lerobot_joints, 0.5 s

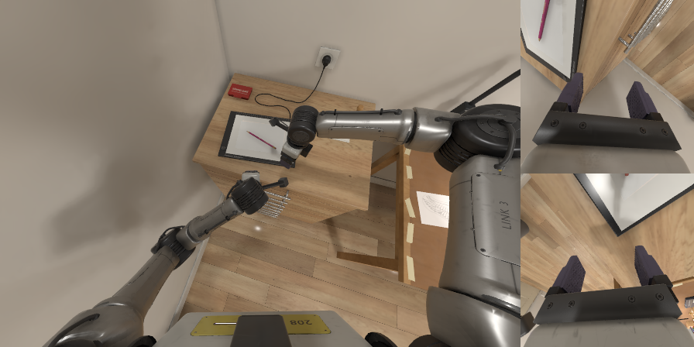R joints 91 31 -110 103 86 -71 18, 501 -118 227, 1 0 -100, 81 -58 0, 80. L joints 22 10 -52 123 2 -112 -36, 405 25 193, 46 1 -89, -89 -1 -46, 70. Torso joints 407. Base. Camera 216 -1 780, 36 0 -93, -1 -100 0
{"right_j1.pos": 90.8, "right_j2.pos": 30.9, "right_j3.pos": -109.9, "right_j4.pos": 102.7, "right_j5.pos": 85.8, "right_j6.pos": -70.6, "right_j7.pos": 18.2, "right_grip.pos": 85, "left_j1.pos": 22.1, "left_j2.pos": 9.8, "left_j3.pos": -51.5, "left_j4.pos": 122.9, "left_j5.pos": 1.6, "left_j6.pos": -112.0, "left_j7.pos": -36.5, "left_grip.pos": 75, "t1.pos": 407.2, "forward.pos": 0.0, "left.pos": 0.0, "turn_left.pos": 0.0}

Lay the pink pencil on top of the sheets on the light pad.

{"right_j1.pos": 92.2, "right_j2.pos": 34.5, "right_j3.pos": -111.0, "right_j4.pos": 108.5, "right_j5.pos": 85.5, "right_j6.pos": -70.6, "right_j7.pos": 20.1, "right_grip.pos": 85, "left_j1.pos": 22.0, "left_j2.pos": 9.9, "left_j3.pos": -51.6, "left_j4.pos": 122.8, "left_j5.pos": 1.4, "left_j6.pos": -111.8, "left_j7.pos": -36.4, "left_grip.pos": 75, "t1.pos": 408.8, "forward.pos": 0.0, "left.pos": 0.0, "turn_left.pos": 0.0}
